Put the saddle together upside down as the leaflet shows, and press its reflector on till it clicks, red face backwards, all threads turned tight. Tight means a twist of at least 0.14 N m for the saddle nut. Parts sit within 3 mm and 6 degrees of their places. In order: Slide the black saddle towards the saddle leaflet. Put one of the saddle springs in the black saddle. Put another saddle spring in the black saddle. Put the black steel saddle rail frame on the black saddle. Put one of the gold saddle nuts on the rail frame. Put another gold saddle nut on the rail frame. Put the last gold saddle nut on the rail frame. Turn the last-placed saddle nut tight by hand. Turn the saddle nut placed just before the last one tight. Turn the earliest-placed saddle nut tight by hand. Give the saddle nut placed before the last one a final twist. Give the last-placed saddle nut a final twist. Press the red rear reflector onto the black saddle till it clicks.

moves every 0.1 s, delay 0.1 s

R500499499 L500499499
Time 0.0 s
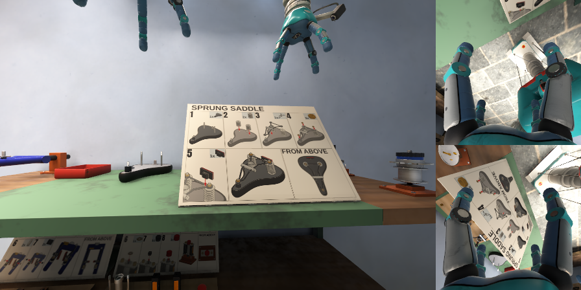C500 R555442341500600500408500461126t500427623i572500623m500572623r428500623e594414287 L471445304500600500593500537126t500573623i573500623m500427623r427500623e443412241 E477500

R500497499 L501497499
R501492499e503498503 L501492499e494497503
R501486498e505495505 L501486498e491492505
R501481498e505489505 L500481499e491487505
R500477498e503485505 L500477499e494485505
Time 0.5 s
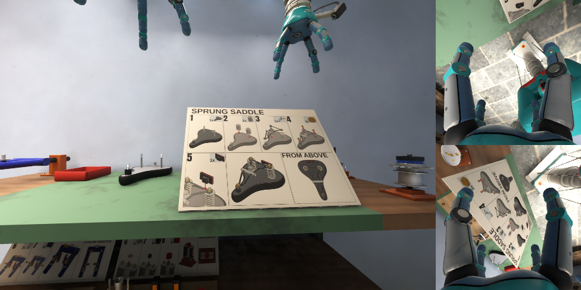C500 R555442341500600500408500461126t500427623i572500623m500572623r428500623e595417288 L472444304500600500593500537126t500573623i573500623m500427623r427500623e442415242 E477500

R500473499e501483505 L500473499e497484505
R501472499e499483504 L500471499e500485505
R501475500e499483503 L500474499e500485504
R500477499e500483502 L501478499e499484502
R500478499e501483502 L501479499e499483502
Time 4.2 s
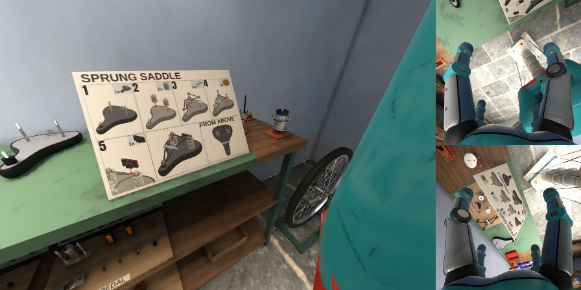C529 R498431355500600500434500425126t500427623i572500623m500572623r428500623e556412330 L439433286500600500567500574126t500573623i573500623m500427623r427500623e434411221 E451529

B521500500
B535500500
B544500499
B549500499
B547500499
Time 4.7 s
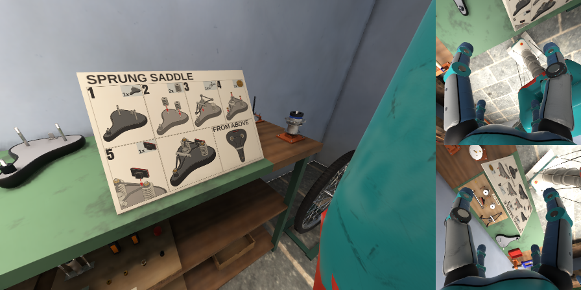C529 R498431355501600500434500425126t500427623i572500623m500572623r428500623e559411328 L439433286500600500567500574126t500573623i573500623m500427623r427500623e436411218 E451529

B538500499
B525500499
B510500501
L505497496 B502500509
B500500521
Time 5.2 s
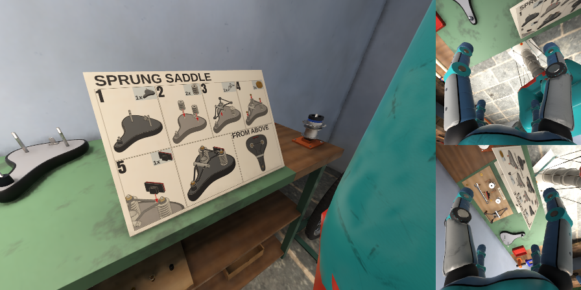C529 R498431355501600500434500425126t500427623i572500623m500572623r428500623e557411330 L439433286500600500567500574126t500573623i573500623m500427623r427500623e434411220 E451529

R499499499 B499500535
R496500501 L496501501 B498501547
B498501556
B498503562
R501499499 L501498499 B498505567
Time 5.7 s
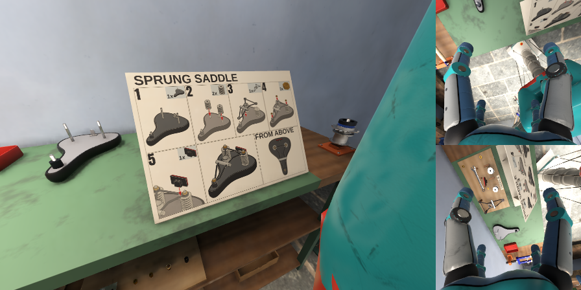C529 R498431355501600500434501425126t500427623i572500623m500572623r428500623e558412329 L439433286500600500567500574126t500573623i573500623m500427623r427500623e433411222 E451529

R499499500 B498507573
R498499500 B498509578
L500499499 B498511578
B499513576
B499516572
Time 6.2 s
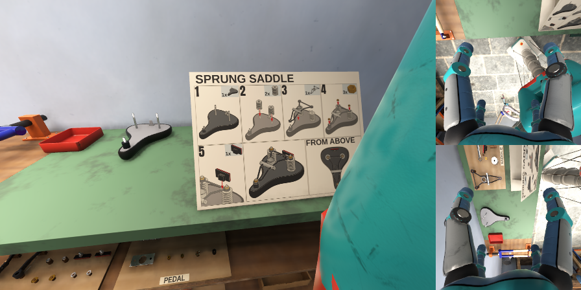C529 R498431355500600500434500425126t500427623i572500623m500572623r428500623e559412329 L439433285500600500567500574126t500573623i573500623m500427623r427500623e433411223 E451529

L499499500 B499518564
B499520557
B500522546
B500524533
R501499500 B499526518
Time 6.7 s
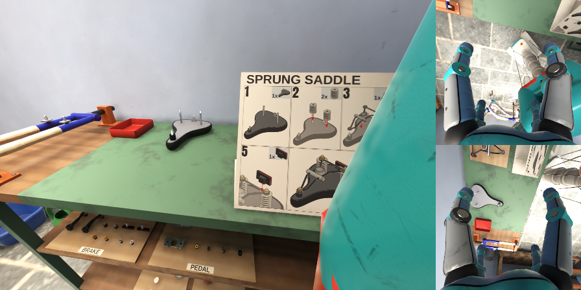C529 R498431355501600500434501425126t500427623i572500623m500572623r428500623e557412329 L439433285500600500567500574126t500573623i573500623m500427623r427500623e433411221 E451529

B499527509
hold
L502498499
hold
R501499500
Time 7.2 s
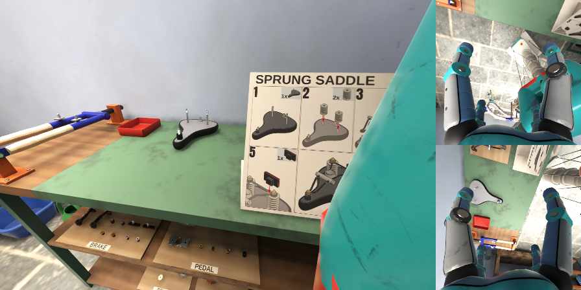C529 R498430355500600500434501425126t500427623i572500623m500572623r428500623e556412330 L439433286500600500567500574126t500573623i573500623m500427623r427500623e433411221 E451529

hold
hold
hold
hold
R495500503500497500500t500502500i499500500m500499500r501500500 B500500500
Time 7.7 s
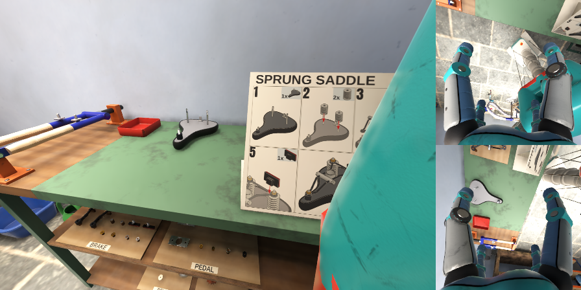C529 R498430355500600500434500425126t500427623i572500623m500572623r428500623e556412330 L439433286500600500567500574126t500573623i573500623m500427623r427500623e433411221 E451529

R488501506500494500500t500510500i490500500m500490500r510500500e487498498
R476508512500488500500t500512500i488500500m500488500r512500500e476498498
R467516517500482500500t500510499i489500499m500489499r511500499e465505501 L501499498
R463531519500476500500t500507499i490500499m500490499r510500499 L501498498
R464545520500473501500t500506500i489500500m500489500r511500500 L499499499
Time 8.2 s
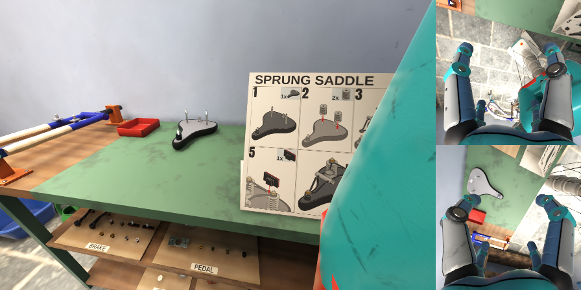C529 R486436361501600500452500412106t500440623i559500623m500559623r441500623e545412330 L439433286500600500567500574126t500573623i573500623m500427623r427500623e433411221 E451529

R471555517500472501500t500505500i488500500m500488500r512500500
R478558512501472501500t500506500i488500500m500488500r512500500
R485560508501472501500t500507500i488500500m500488500r512500500 L503498498
R489561506500472501500t500508500i488500500m500488500r512500500 L503498499
R492563506500472501500t500509500i488500500m500488500r512500500
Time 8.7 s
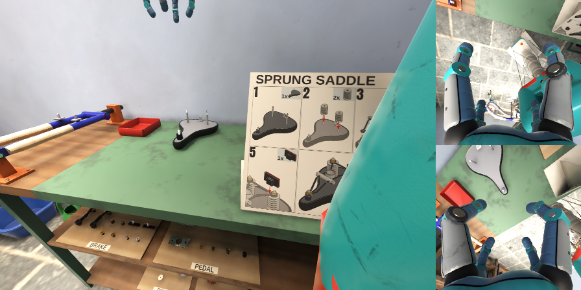C529 R472468369500600500504500400080t500450623i543500623m500543623r457500623e536425338 L439433285500600500567500574126t500573623i573500623m500427623r427500623e433411220 E451529

R493564506500472501500t500509500i488500500m500488500r512500500 L501499501
R494564503500473501500t500510500i488500500m500488500r512500500
R495564501501472500500t500512500i495500500m500495500r505500500
R497563501501472500500t500512500i495500500m500495500r505500500
R498563501500472501500t500512500i497500500m500497500r504500500
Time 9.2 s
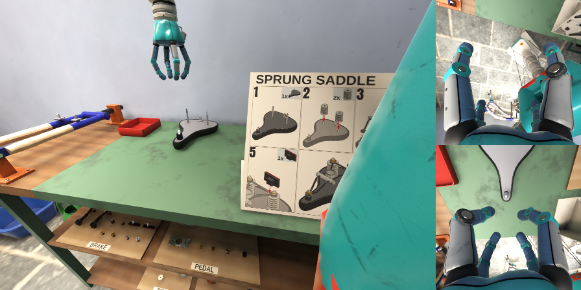C529 R468504372501600500555500416050t500465623i528500623m500528623r472500623e535441345 L439433286500600500567500574126t500573623i573500623m500427623r427500623e433411221 E451529

R499562500500473501500t500509497i482500494m500482494r518500494
R499558500500475501500t500502500i498500500m500498500r502500500
R500544499500480501500t500509497i488500495m500488495r512500495
R501530499501487500500t500521490i476500485m500476485r524500485
R501516499501492500500t500499501i506500502m500506502r494500502
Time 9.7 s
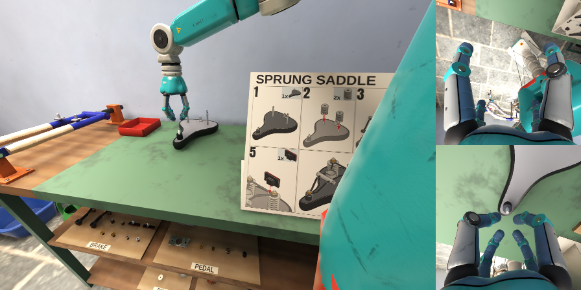C529 R467534372500600500585500448025t500479621i516500620m500516620r484500620e532458348 L439434286500600500567500574126t500573623i573500623m500427623r427500623e433411220 E451529

R501507500500496500500t500492504
R500502500
hold
R501498499
hold
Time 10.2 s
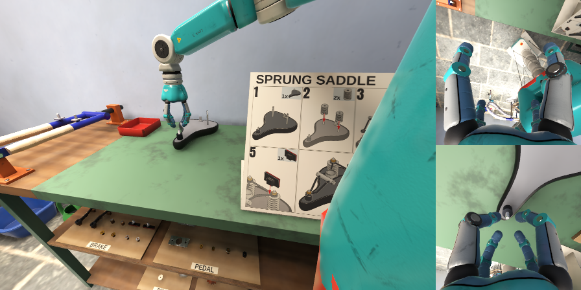C529 R467538372500600500588500453035t500476623i524500623m500524623r476500623e531461348 L439434286500600500567500574126t500573623i573500623m500427623r427500623e433411220 E451529

hold
R500502500
R499506501
R498509501
R499512500
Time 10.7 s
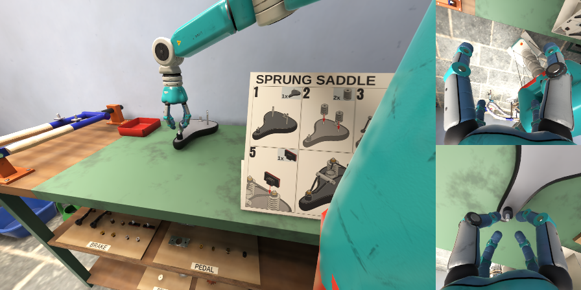C529 R467540373500600500588500453036t500475623i525500623m500525623r475500623e530462347 L439434286500600500567500574126t500573623i573500623m500427623r427500623e433411220 E451529

R500515500
R501516499
R501514499
R501511500
R500507499
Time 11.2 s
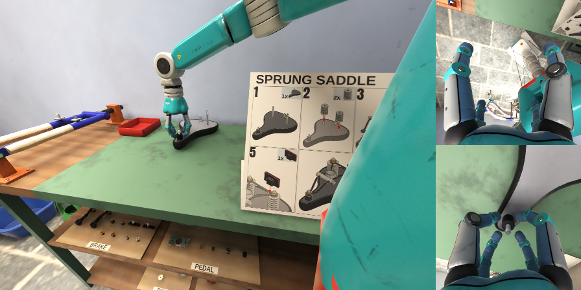C529 R467548373500600500588500453036t500475623i525500623m500525623r475500623e528467347 L439434286500600500567500574126t500573623i573500623m500427623r427500623e433411220 E451529

R500503499
hold
hold
Rt500504500i496500500m500496500r504500500
Rt500505500i495500500m500495500r505500500
Rt500505500i495500500m500495500r505500500
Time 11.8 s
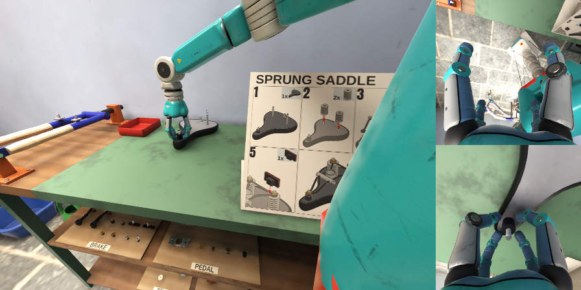C529 R466550373500600500588500453033t500477623i523500623m500523623r477500623e528469347 L439434286500600500567500574126t500573623i573500623m500427623r427500623e433411220 E451529

Rt500505500i495500500m500495500r505500500
Rt500505500i495500500m500495500r505500500
Rt500505500i495500500m500495500r505500500
Rt500505500i494500500m500494500r506500500
Rt500500499i494500500m500499500r506500500
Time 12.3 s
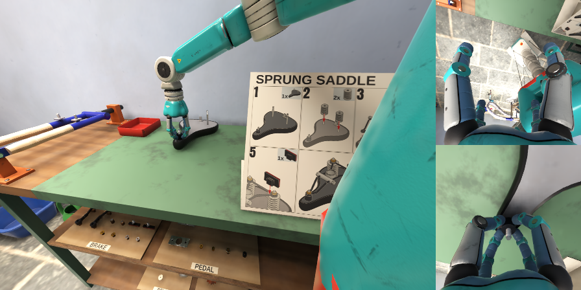C529 R466550373500600500588500453020t500484624i517500624m500517624r483500624e528469347 L439434286500600500567500574126t500573623i573500623m500427623r427500623e433411220 E451529

Rt500504498i494500497m500493497r506500497
Rt500510494i486500491m500485491r515500491
Rt500516491i478500485m500477486r522500485
Rt500516491i478500486r523500486
R501498499r522500487
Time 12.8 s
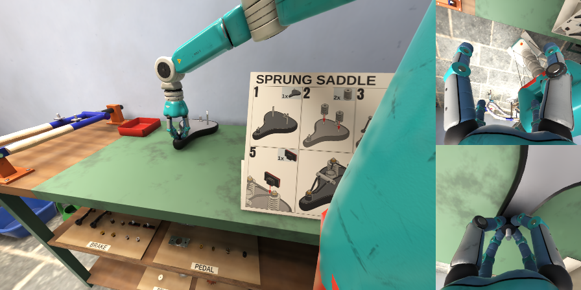C529 R467550373500600500588500453016t500486622i515500623m500515623r485500623e528469347 L439434286500600500567500574126t500573623i573500623m500427623r427500623e433411220 E451529

R502496494t500515492
R502495488e504490501
R502496481500500501500
R502497475
R503497471
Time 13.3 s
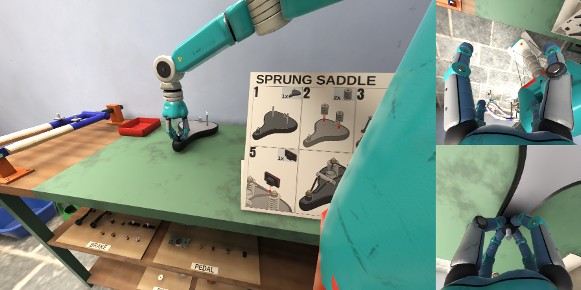C529 R467550367500600500588500453016t500486622i515500623m500515623r485500623e529466347 L439434286500600500567500574126t500573623i573500623m500427623r427500623e433411220 E451529

R503497468
R504497467
R504497467
R504497467
R503497467
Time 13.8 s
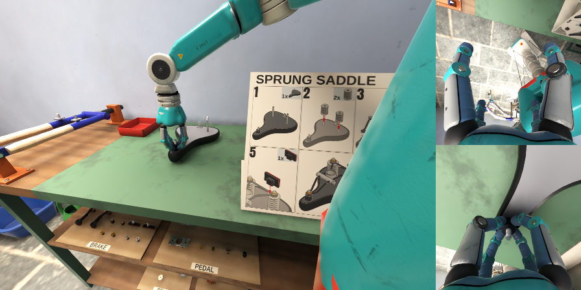C529 R469550350500600500588500453016t500486622i515500623m500515623r485500623e532461348 L439434286500600500567500574126t500573623i573500623m500427623r427500623e433411220 E451529

R503498468
R504498469
R503497474
R502497479
R502498486
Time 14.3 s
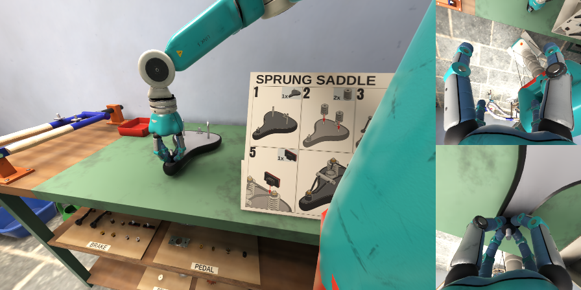C529 R470550335499600500588501453016t500486622i515500623m500515623r485500623e531459347 L439434286500600500567500574126t500573623i573500623m500427623r427500623e433411220 E451529

R502498492
R501497496
hold
hold
hold
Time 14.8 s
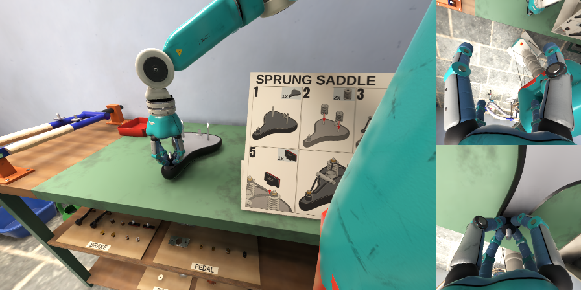C529 R470549332500600500588500453016t500486622i515500623m500515623r486500623e530458347 L439434286500600500567500574126t500573623i573500623m500427623r427500623e433411220 E451529

hold
R501498499
R502497499
hold
R501497499
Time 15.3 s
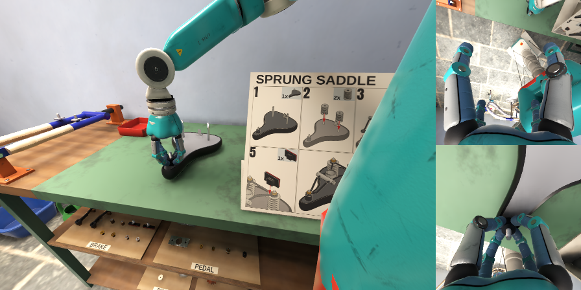C529 R471549332500600500588500453016t500486622i515500623m500515623r485500623e530458347 L439434286500600500567500574126t500573623i573500623m500427623r427500623e433411220 E451529

hold
hold
R500499499
R501501499t500511494i483500491m500483491r517500490
R501501499t500504498i494500497m500494497r506500497
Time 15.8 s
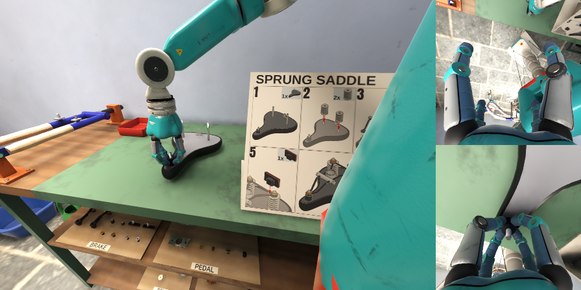C529 R471550332500600500588500453016t500486622i515500623m500515623r485500623e530458347 L439434286500600500567500574126t500573623i573500623m500427623r427500623e433411220 E451529

Rt500499500i501500500m500501500r499500500
Rt500498500i502500500m500502500r498500500
Rt500497500i503500500m500503500r497500500
Rt500496500i504500500m500504500r497500500
Rt500493500i507500500m500507500r493500500
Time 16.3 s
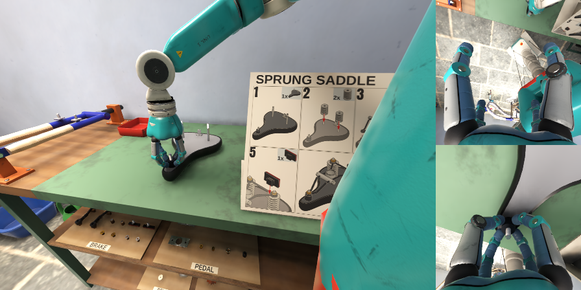C529 R471550332500600500588500453022t500483623i518500623m500518623r482500623e530459347 L439434286500600500567500574126t500573623i573500623m500427623r427500623e433411220 E451529

Rt500494500
Ri505500500
Rt500498500
R501498499
R501496499
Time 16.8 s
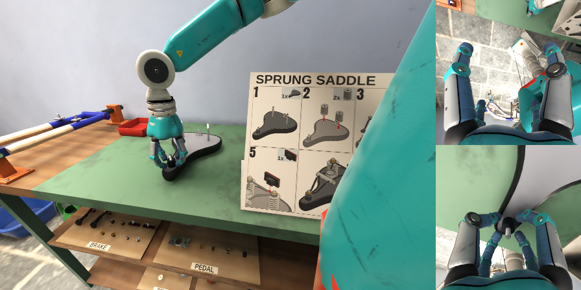C529 R471550332500600500588500453035t500476623i524500623m500524623r476500623e530459347 L439434286500600500567500574126t500573623i573500623m500427623r427500623e433411220 E451529

R500493500
R500489500
R501484499t500496500i504500500m500504500r496500500e502488499
R501475499t500493500i507500500m500507500r493500500
R503467503i506500500
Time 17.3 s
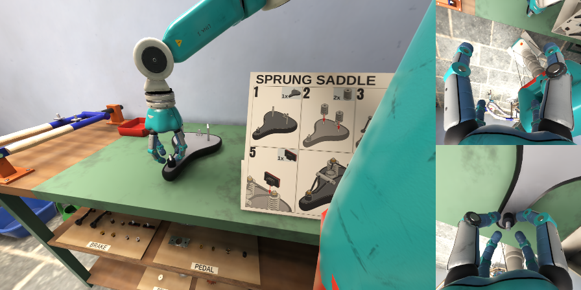C529 R471544331499600500588501453039t500474623i526500623m500526623r474500623e531456347 L439434286500600500567500574126t500573623i573500623m500427623r427500623e433411220 E451529

R511460514
R521458526
R532468538500499500500
R540480545
R545490546
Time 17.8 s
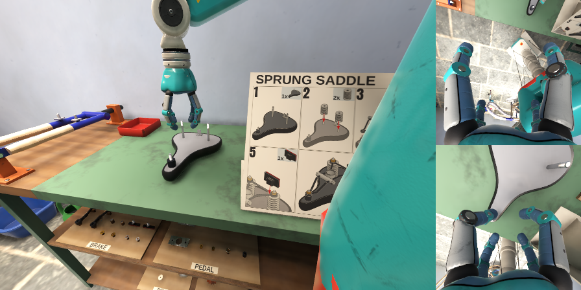C529 R482526345499600500588501453050t500469623i531500623m500531623r469500624e546446348 L439434286500600500567500574126t500573623i573500623m500427623r427500623e433411221 E451529

R548495545e542499498
R551497542501500499500e542498495
R553498539e541500493
R557499534e541500490
R559499529
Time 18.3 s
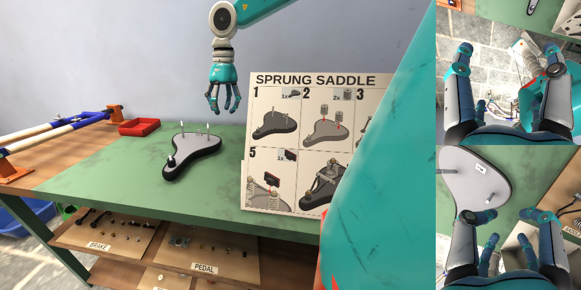C529 R509525367500600500588500453050t500469623i531500623m500532623r469500624e571445346 L439433286500600500567500574126t500573623i573500623m500427623r427500623e433411221 E451529

R561498522
R564498514500499499500
R566498505
R566500497
R564504488
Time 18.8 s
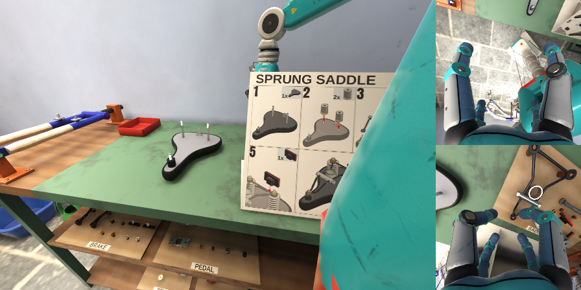C529 R543524375500600500589500454050t500469623i531500623m500532623r469500624e595445336 L439433286500600500567500574126t500573623i573500623m500427623r427500623e433411221 E451529

R561510482
R553521479501499499500
R543529480
R527529486
R512524493
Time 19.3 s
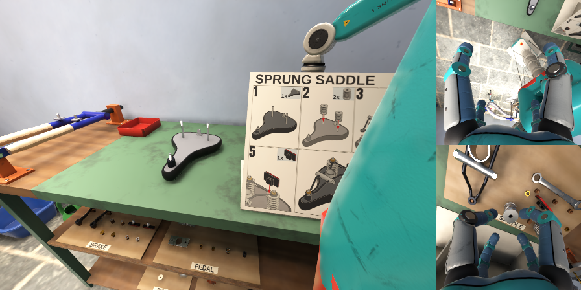C529 R572536366500600500589500455050t500469623i531500623m500532623r469500624e612445320 L439433286500600500567500574126t500573623i573500623m500427623r427500623e433411221 E451529

R504516498
R501508500
hold
R500499499
hold
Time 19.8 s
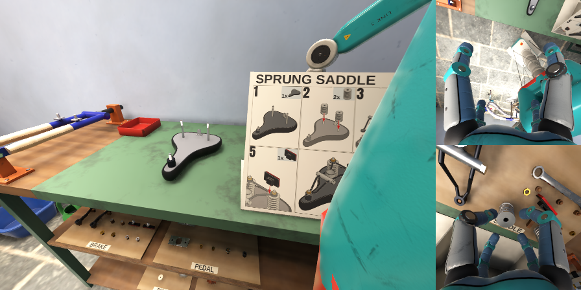C529 R573542365500600500589500455050t500469623i531500623m500532623r469500624e611445321 L439433286500600500567500574126t500573623i573500623m500427623r427500623e433411221 E451529

hold
hold
hold
hold
R500499500
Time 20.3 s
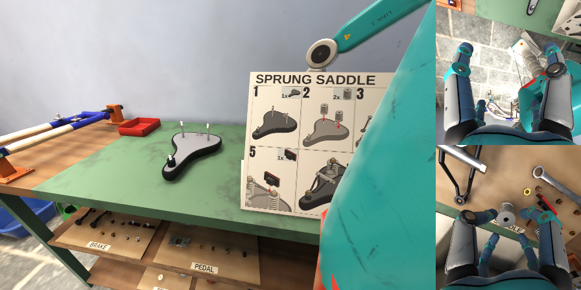C529 R573542365500600500589500455050t500469623i531500623m500532623r469500624e611445321 L439433286500600500567500574126t500573623i573500623m500427623r427500623e433411221 E451529

hold
hold
hold
R499507498t500501500i497500499m500497499r504500499
R497515496t500505499i492500498m500492498r509500498
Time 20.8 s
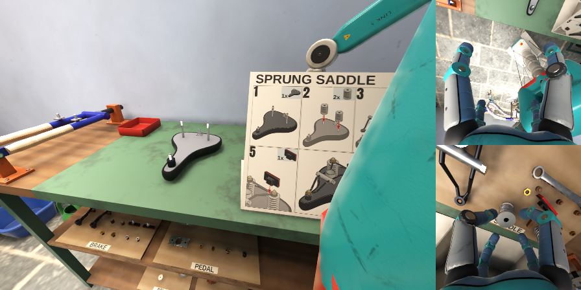C529 R573542365500600500589500455050t500469623i531500623m500532623r469500623e611445321 L439433286500600500567500574126t500573623i573500623m500427623r427500623e433411221 E451529

R498518497t500501500i498500500m500498500r503500500
R500517499t500504499i494500499m500494499r506500498
R500513500500499501500t500501500i500500501m500499500r501500500
R501510499t500500501i502500501m500501501r497500501
R501506499500500500500t500499501m500503501r496500501
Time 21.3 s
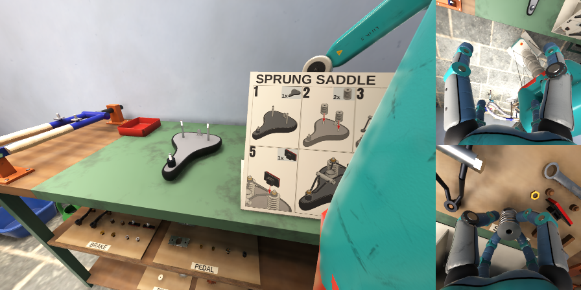C529 R572551364500600500590500456040t500472622i526500622m500526622r475500622e607447326 L439433286500600500567500574126t500573623i573500623m500427623r427500623e433411221 E451529

R500503500
hold
hold
Rt500504500i496500500m500496500r504500500
Rt500505500i495500500m500495500
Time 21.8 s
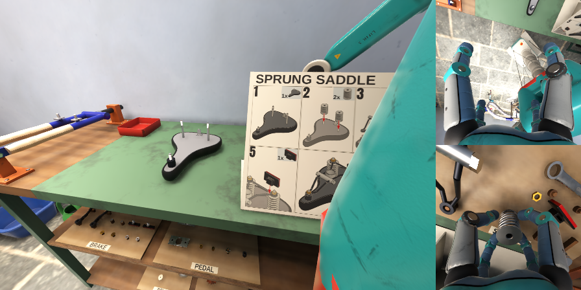C529 R572553364500600500589500455043t500472623i528500623m500528623r472500623e606447327 L439433286500600500567500574126t500573623i573500623m500427623r427500623e433411221 E451529

Rt500505500i495500500m500495500r504500500
Rt500505500i495500500m500495500r505500500
Rt500505500i495500500m500495500
Rt500505500i499500500m500499500r505500500
Rt500500499r502500500
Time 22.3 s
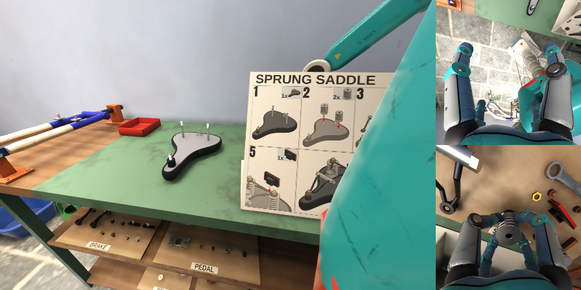C529 R572553364500600500589500455032t500478624i523500624m500523624r477500623e606447327 L439433286500600500567500574126t500573623i573500623m500427623r427500623e433411221 E451529

Rt500504498i493500497m500493497r505500498
Rt500507497i487500495m500487495r509500496
Rt500508497i488500495
Ri489500496m500489496
Ri490500496m500490496
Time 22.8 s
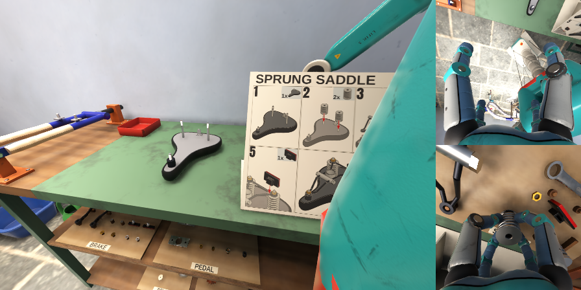C529 R572553364500600500589500455030t500479623i522500623m500522623r479500623e606447327 L439433286500600500567500574126t500573623i573500623m500427623r427500623e433411221 E451529

hold
hold
R500493499
R500486500
R499475501
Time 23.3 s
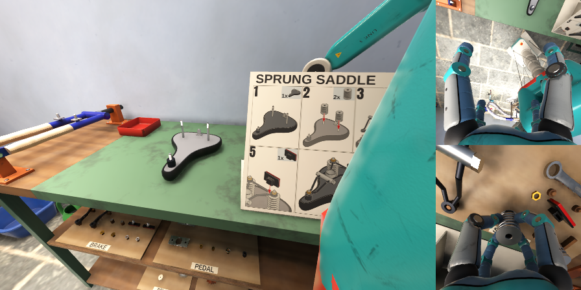C529 R572551364500600500589500455030t500479623i522500623m500522623r479500623e607447327 L439433286500600500567500574126t500573623i573500623m500427623r427500623e433411221 E451529

R496465502
R485457507t500508497i489500496m500488496r510500496
R472454513t500509496i487500495m500487495r511500495
R460462519500499500500t500510496i486500494m500486494r513500494
R451472521
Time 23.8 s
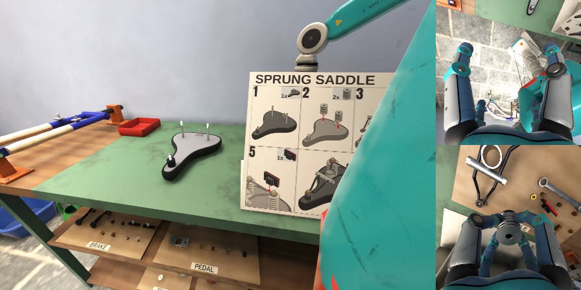C529 R563531368500600500590500456029t500479623i522500623m500522623r479500623e610445322 L439433286500600500567500574126t500573623i573500623m500427623r427500623e433411221 E451529

R445481519t500509496r512500495
R443487517499500500500
R441491514e456501530
R440494510500499501500e454500526
R439497507e452501522
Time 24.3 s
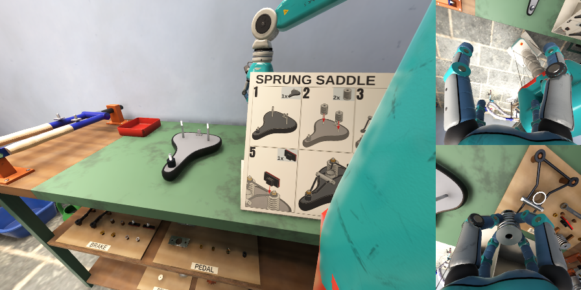C529 R533524378500600499590500457029t500479623i522500623m500522623r479500623e591447338 L439434286500600500567500574126t500573623i573500623m500427623r427500623e433411220 E451529

R440499503
R440499499
R440499495500499500500
R440499492
R441499489
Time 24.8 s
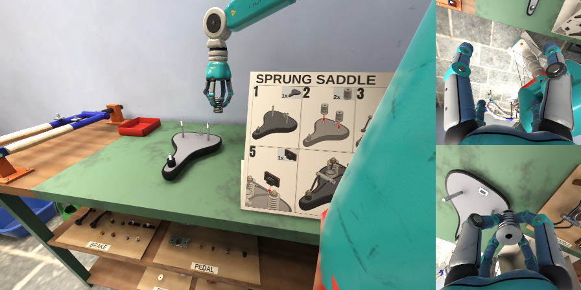C529 R499523379500600499591499458029t500479623i522500623m500522623r479500623e564448348 L439433286500600500567500574126t500573623i573500623m500427623r427500623e433411221 E451529

R444498487
R451498486500499501500
R463498488
R476498491 L501498499
R488498495
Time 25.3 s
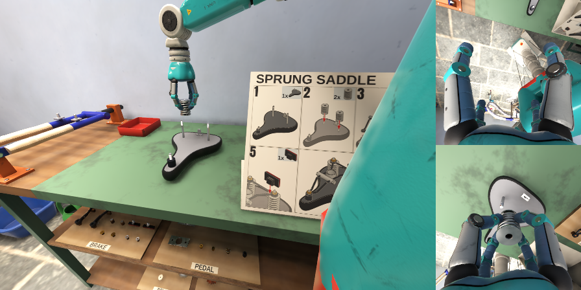C529 R473523373500600499591500459029t500479623i522500623m500522623r479500623e540452348 L439433286500600500567500574126t500573623i573500623m500427623r427500623e434411221 E451529

R495498497
R498498499
hold
hold
hold
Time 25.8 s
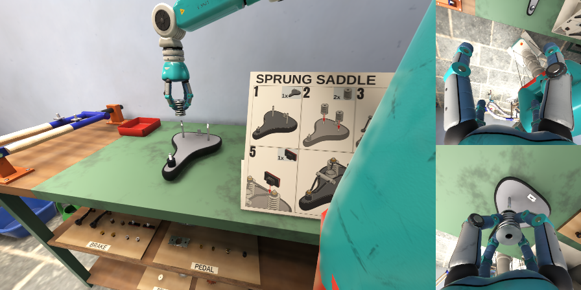C529 R470523372500600500591500459029t500479623i522500623m500522623r479500623e536453348 L439433286500600500567500574126t500573623i573500623m500427623r427500623e434411221 E451529

hold
hold
R502498499
hold
hold
